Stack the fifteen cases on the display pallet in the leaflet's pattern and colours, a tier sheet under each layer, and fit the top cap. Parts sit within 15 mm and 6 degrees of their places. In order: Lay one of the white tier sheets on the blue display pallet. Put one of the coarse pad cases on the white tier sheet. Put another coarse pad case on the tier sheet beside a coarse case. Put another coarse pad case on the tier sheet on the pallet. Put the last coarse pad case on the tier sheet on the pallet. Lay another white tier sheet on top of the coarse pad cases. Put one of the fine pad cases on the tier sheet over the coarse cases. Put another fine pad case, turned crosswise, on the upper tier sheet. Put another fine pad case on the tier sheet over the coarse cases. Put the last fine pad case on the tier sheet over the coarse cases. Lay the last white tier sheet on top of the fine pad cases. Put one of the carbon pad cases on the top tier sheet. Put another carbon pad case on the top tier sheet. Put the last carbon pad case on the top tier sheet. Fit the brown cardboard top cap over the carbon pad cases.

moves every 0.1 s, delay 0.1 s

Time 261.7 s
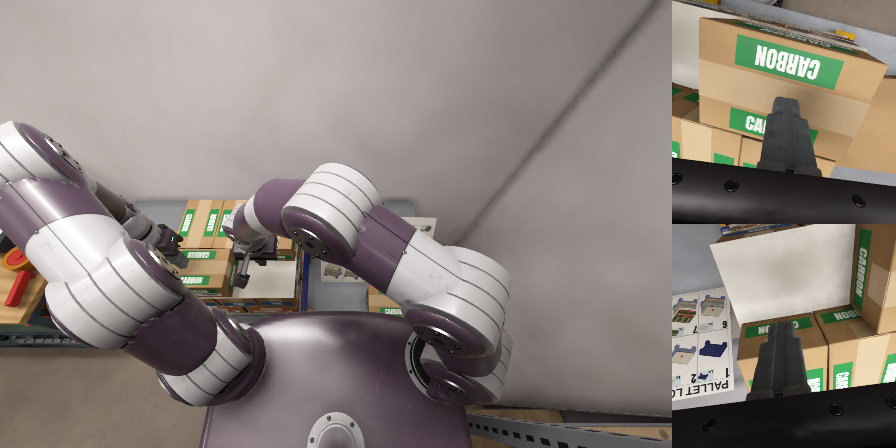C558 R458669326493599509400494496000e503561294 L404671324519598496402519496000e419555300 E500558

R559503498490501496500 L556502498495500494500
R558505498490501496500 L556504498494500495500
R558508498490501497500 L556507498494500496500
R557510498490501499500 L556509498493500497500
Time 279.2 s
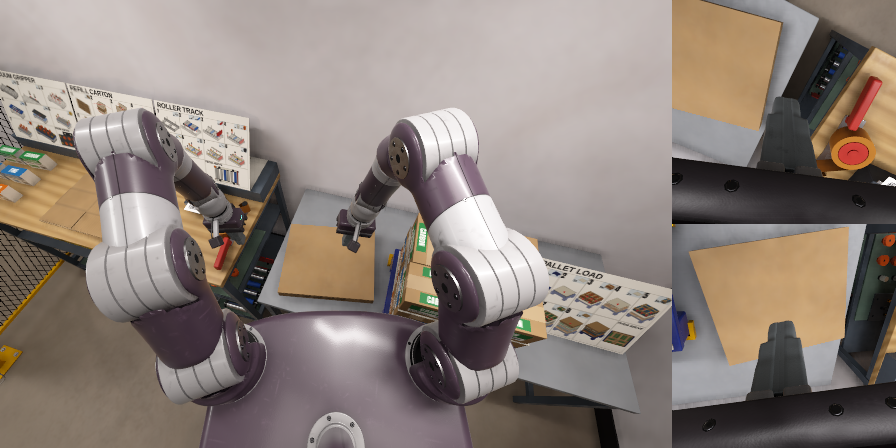C558 R512682348481598500402481503000e532564320 L431682351513599502401513503000e435566319 E500558

R551516526500503488500 L515516533511502497500
R551516525500503488500 L515517533511502497500
R549519524500502489500 L514519532511502497500
R541527520500501490500 L512526527509502497500
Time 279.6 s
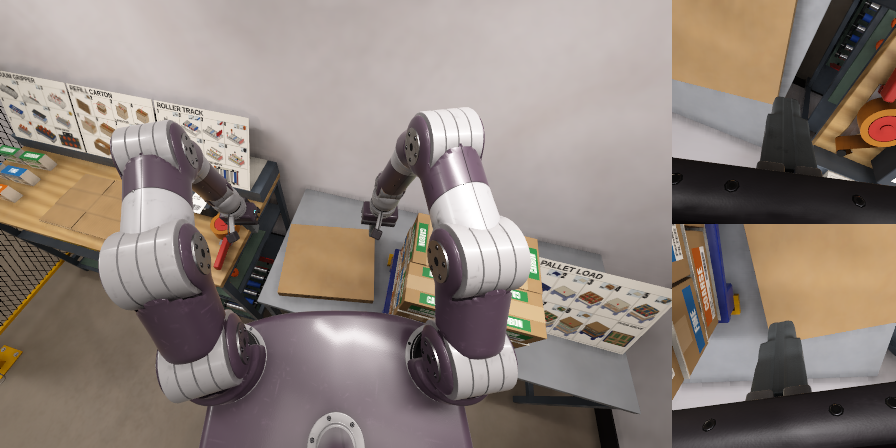C558 R533689360496600500400496507000e540572329 L437690366516597516402515509000e436576323 E500558

R531535514500501492500 L509535520507501498500
R518545508501501495500 L505544511505500499500
R508552503 L502551504
R502555499 L501554500
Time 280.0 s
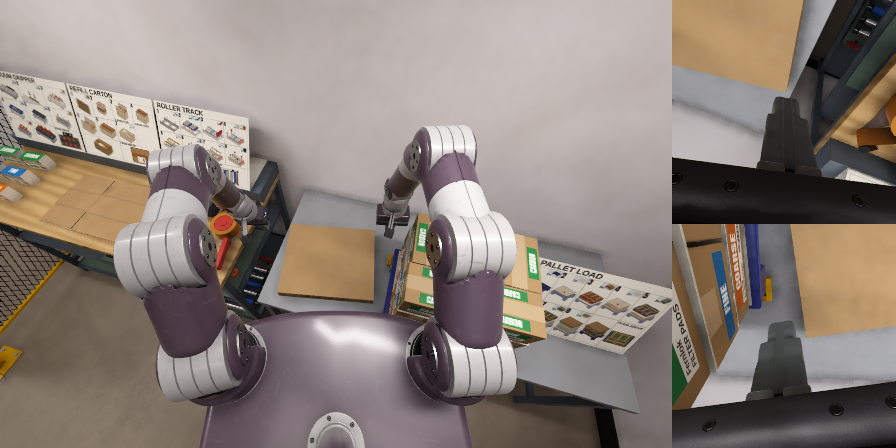C558 R544706366505600499400505508000e543589336 L440707374519595523402517511000e436594328 E500558

R500556498 L500555498
R500556499 L500555498
R500555499 L500555498
R500551499 L500551499
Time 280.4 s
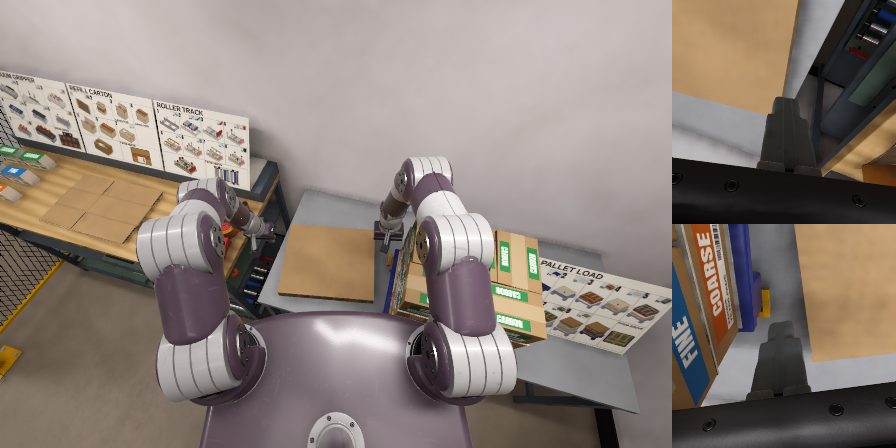C558 R544731366505600499400506508000e543613339 L440732374519595523402517512000e436618329 E500558

R500546498 L500545499
R500534499 L500534499
R500522498 L500522499
R500510499 L500510498
